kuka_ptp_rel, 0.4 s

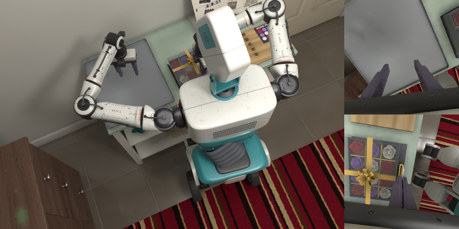R joints 107 13 -100 110 -76 79 -4, 340 5 129, 0 -1 -100, -99 -15 0, 1. L joints 106 69 -96 107 98 -97 26, 420 360 167, 0 0 -100, -20 -98 0, 66. Torso joints 281. Base. Camera -426 207 1461, 40 0 -92, -24 -96 -11

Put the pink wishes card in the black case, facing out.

R: PTP_REL {A1 -2.64, A2 -2.87, A3 -2.16, A4 -1.39, A5 -3.11, A6 -2.18, A7 1.58}
R: GRIP(0.0)
L: PTP_REL {A1 -0.01, A2 0.08, A3 0.00, A4 0.01, A5 -0.01, A6 0.03, A7 -0.07}
